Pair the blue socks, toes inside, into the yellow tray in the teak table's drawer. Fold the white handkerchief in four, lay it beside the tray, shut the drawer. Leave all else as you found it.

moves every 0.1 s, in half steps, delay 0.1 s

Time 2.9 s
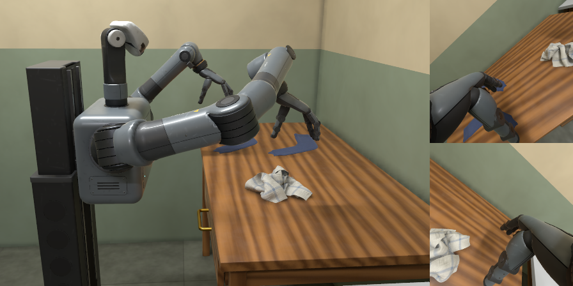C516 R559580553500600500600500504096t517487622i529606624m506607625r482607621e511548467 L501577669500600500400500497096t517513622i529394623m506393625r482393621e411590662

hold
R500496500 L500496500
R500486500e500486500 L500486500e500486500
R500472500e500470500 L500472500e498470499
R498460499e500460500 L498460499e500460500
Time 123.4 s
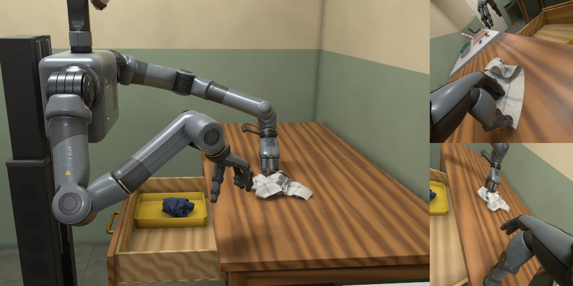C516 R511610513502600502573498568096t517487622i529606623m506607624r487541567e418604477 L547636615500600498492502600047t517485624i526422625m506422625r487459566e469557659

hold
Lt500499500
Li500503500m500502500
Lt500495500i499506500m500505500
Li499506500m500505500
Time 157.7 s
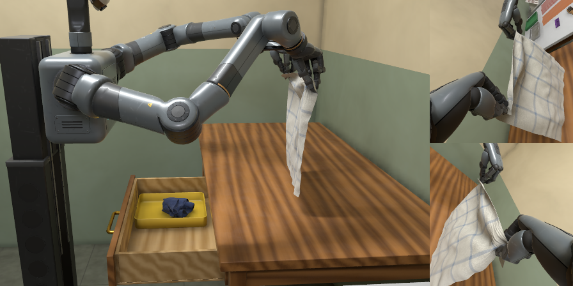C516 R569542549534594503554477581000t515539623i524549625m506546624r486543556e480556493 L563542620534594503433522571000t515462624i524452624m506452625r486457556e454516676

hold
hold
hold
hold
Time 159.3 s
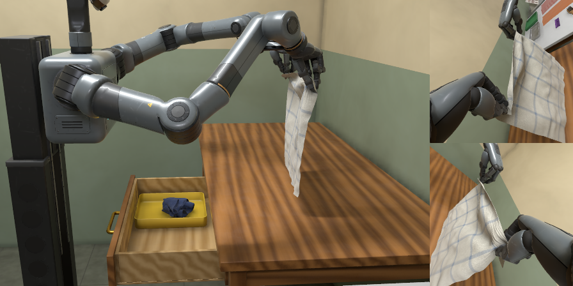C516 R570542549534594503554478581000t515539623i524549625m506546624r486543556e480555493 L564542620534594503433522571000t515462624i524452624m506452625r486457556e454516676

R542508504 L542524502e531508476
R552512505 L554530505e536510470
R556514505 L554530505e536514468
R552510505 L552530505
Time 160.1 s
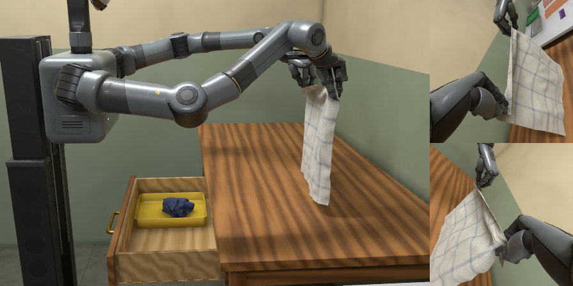C516 R586550551534594503554478581000t515539623i524549625m506546624r486543556e484548503 L580556621534594503433522571000t515462624i524452624m506452625r486457556e466523666

R466550496500500502500 L466550498500500500500
R450542497 L454542498500500502500e474500533
R438540497500500504500 L444538495500500504500e468494534
R434546495500500506500 L440542495500500506500e466500534
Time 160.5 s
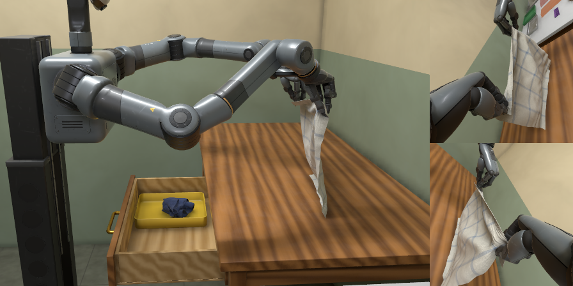C516 R577561550533594503554478581000t515539623i524549625m506546624r486543556e480560496 L572567621533594503433521571000t515462624i524452624m506452625r486457556e461525672

R434556495500500508500 L440552497500500508500e468502530
R438566495498500510500 L444560497500500508500
R440574495498500508500 L448568495500500508500
R442576497500498508500 L450572495500500508500
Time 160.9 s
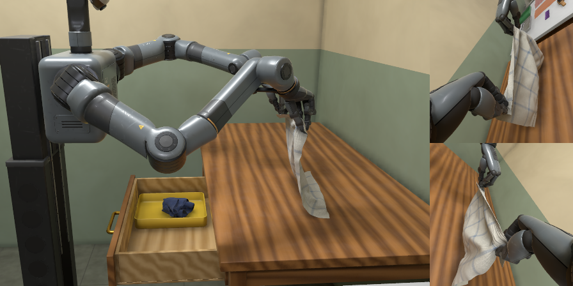C516 R563574548528596502555482581000t515539623i524549625m506546624r486543556e472573488 L559579620528596503432518571000t515462624i524452624m506452625r486457556e454526679

R444576495500498508500 L450570495500500506500
R442576495500500508500 L448568495500502506500
R440578495500500508500 L448572497500502508500
R440578495500500508500 L448572497500500508500
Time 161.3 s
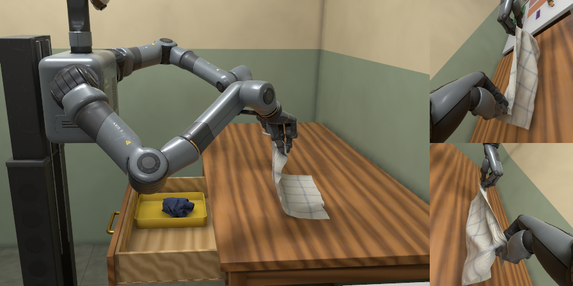C516 R548593547523597502556486582000t515540623i524549625m506546624r486543556e458586481 L546597618522598502431514571000t515462624i524452624m506452625r486457556e448531684

R442578497500500508500 L448572497498500508500
R442576497500500508500 L448572495498500508500
R440574495500498508500 L448570495500500506500
R438568495499498510500 L444564495500500506500
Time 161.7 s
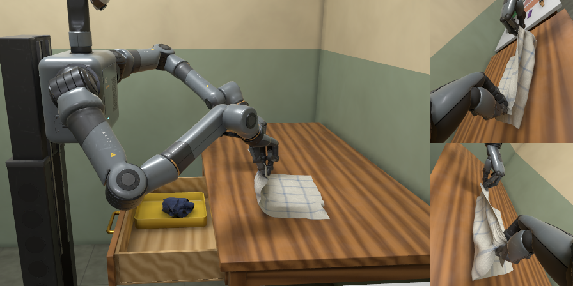C516 R535610546517599502557489582000t515540623i524549625m506546624r486543556e445594477 L534613617517599501431511571000t515462624i524452624m506452625r486457556e445538687

R438558493498498510500 L442552495500502508500e483514511
R434542495498496508500 L438536495499504510500e481504511
R428532494499496510500 L432526495499504510500e475500515
R424524494499494510500 L426520494499506510500e471494515
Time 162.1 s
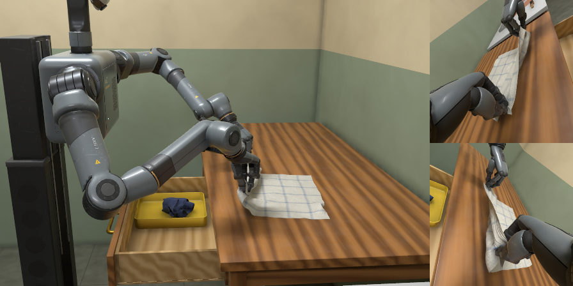C516 R520620545510599501556493583000t515540623i524549625m506546624r486543556e434597473 L520622616510600501432506573000t515462624i524452624m506452625r486457556e440540690

R424520494499494510500 L424516496500506508500e469488514
R426520494498494510500 L424516494499506510500e471490513
R428522494498494510500 L428516494499506510500e471494513
R434524495499494510500 L436522495502506508500e477498511
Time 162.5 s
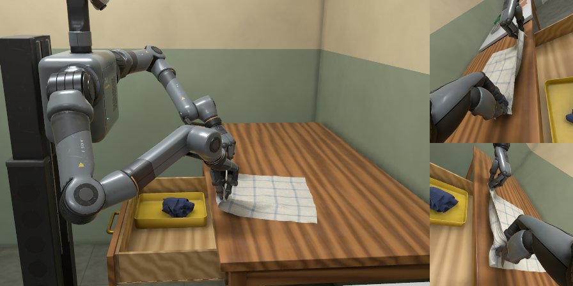C516 R505624544505600500552497585000t515540623i524549624m506547624r486543556e425597470 L505625615504600500434503575000t514462624i524452624m506452625r486457556e434539692

R442526495500496508500 L444524495500504506500
R454532496 L454530496500502504500
R464534498 L464534498
R480522499 L480522497500500502500
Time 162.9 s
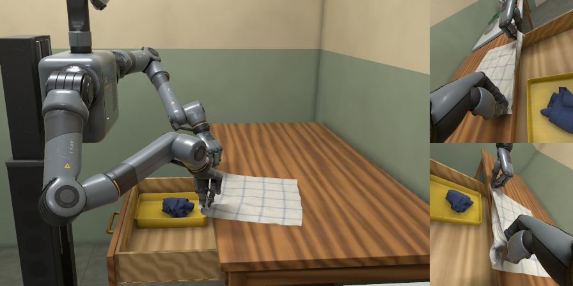C516 R492632543500600500551500586000t515540623i524549624m506547624r486543556e413597467 L492632614501600500436500577000t514462624i524452624m506452625r486457556e429541694

R494506500 L494506500
hold
hold
hold
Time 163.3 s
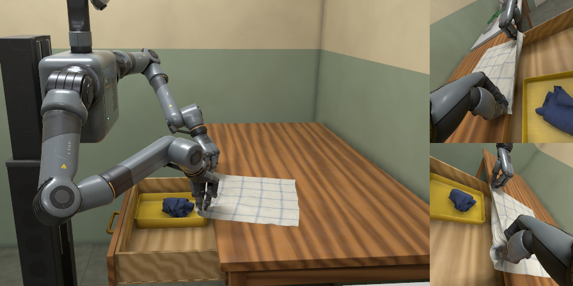C516 R491633543500600500551500586000t515540623i524549624m506547624r486543556e412597466 L491633614500600500436500577000t514462624i524452624m506452625r486457556e429542694

hold
Rt506530485i499483492 L500500500
Rt504520491i499491496m500495495r500500502 Lt505476489i499508496m500507494r500501502
Rt502499498i501510500m500510499r500498506 Lt503499497i501489501m500489498r500502506
Rt501481501i502525502m500527503r500499507 Lt502518500i502478502m500473502r500501506
Rt501477501i502522500m500528501 Lt502522500i502475500m500478500r500501505
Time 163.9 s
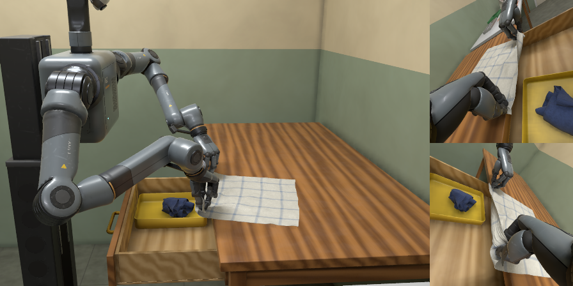C516 R491633543500600500551500586000t516540622i524554625m506552624r487541560e412597466 L491633614500600500436500577000t515461623i524447625m506446624r487459560e429542694

Rt500478501i501515499m500521500r500499505 Lt501521501i502480500m500482501r500500506
Rt500490500i501508499m500508499r500499504 Lt500509500i501490499m500494499r500501505
Rt500498500i500504500m500501500 Li500497500
Rm500499500
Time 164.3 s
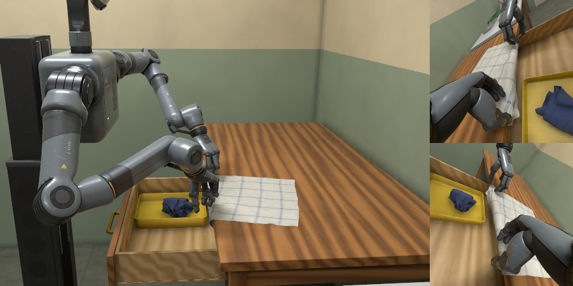C516 R491633543500600500551500586041t517517624i526574625m506576625r487540566e412597466 L491633614500600500436500577041t517482624i526424625m506425625r487460566e429542694

hold
R500498498 L500498502
R507486486 L503486512
R513470477 L511470525500502500500
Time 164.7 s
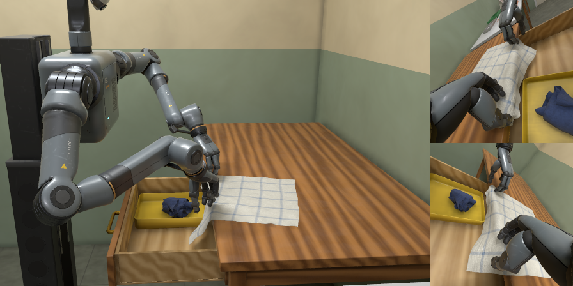C516 R491632543500600500551500586040t517518624i526575625m506575625r487540567e412597466 L491633614500600500436500577041t517482624i526425625m506425625r487460567e429541694

R519468475500496500500 L519468523500508500500
R523476481500492500500 L527476515500516500500
R529488489500490500500 L540488506500528500500
R534494498502486500500 L552496495500536500500
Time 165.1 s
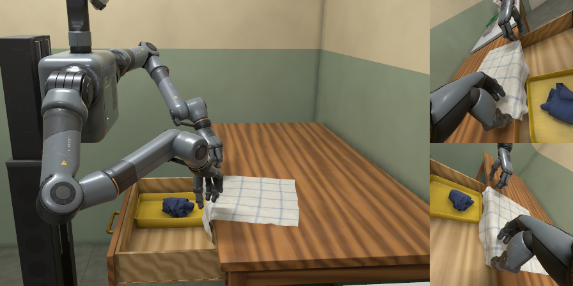C516 R496626538501600500547500588040t517518624i526575625m506575625r487540567e417594463 L496627619500600500443500582041t517482624i526425625m506425625r487460567e432533693

R538500504502484500500 L557500485500542502500
R538504506502482500500 L559502481500546502500
R536506506500482500500 L559502479498548500500
R536504508500482500500 L557504479498546500500
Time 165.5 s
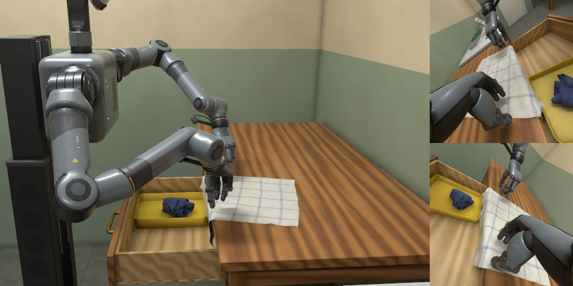C516 R504627538500600501535499594040t517518624i526575625m506575625r487540567e427593465 L510627616500600500472500596041t517482624i526425625m506425625r487460567e447535686

R536504508502482500500 L557504481498546500500
R536504506502482498500 L557504481498546500500
R524504505500488498500 L539502486498530500500
R508502502500496500500 L514502495500510500500
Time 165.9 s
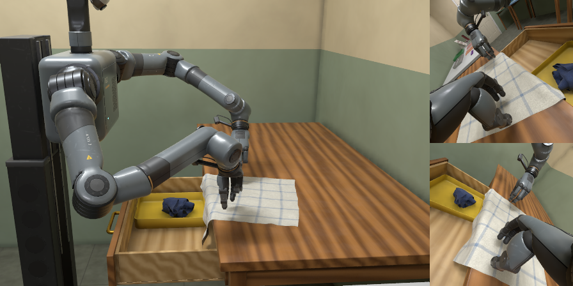C516 R512628540501600502522498598040t517518624i526575625m506575625r487540567e436592468 L522628612500600498506502600041t517482624i526425625m506425625r487460567e458544676

R498498500 L500500502
hold
hold
hold
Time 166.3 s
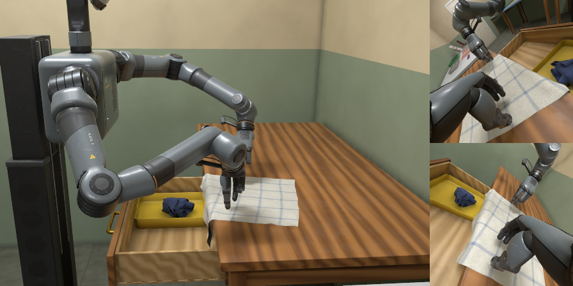C516 R512627540501600502522498598040t517518624i526575625m506575625r487540567e436592468 L523628612500600498508502600041t517482624i526425625m506425625r487460567e459545676

R502502500
R502502498 L500500500
hold
hold
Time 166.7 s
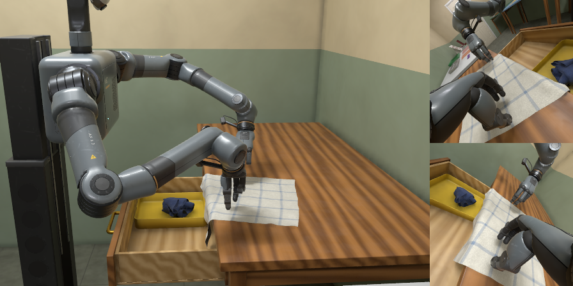C516 R512628540500600502522498598040t517518624i526575625m506575625r487540567e436592468 L523628612500600498507502600041t517482624i526425625m506425625r487460567e459545676

R498516500t500499500i500501500m500501500 L500518496500502500500t500501500i500499500m500499500
R496532500t500498500m500502500 L498534492i500498500m500498500e513512487
R496538500500502500500 L498538492
R496534500i500501500 L500532492t500501500
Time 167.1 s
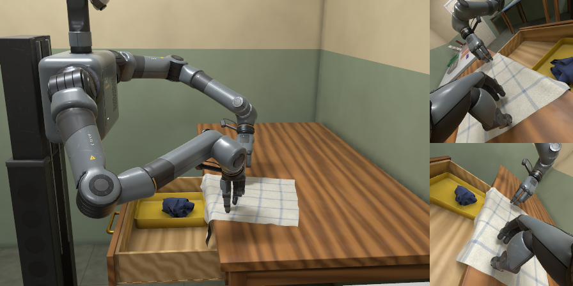C516 R512633540500600502522498598042t517517624i526576625m506576625r487540567e434594468 L523633611500600498508502600042t517483624i526424625m506424625r487460567e460547674

R498520500 L498520496
R498508500
L500508500500502500500
Lt501500500
